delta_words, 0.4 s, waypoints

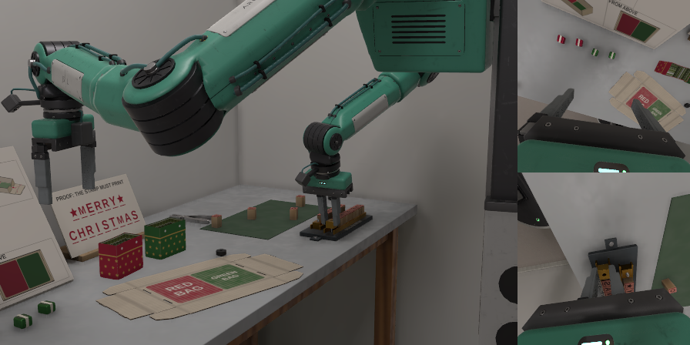R 171 441 1678, 11 97 20, -86 0 50, 20. L -320 252 1168, 0 100 0, 35 0 94, 110. Base. Camera 486, 0 19 98, 100 1 0

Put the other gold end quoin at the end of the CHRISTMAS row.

R down 5 close 20 L right 0 B500500501
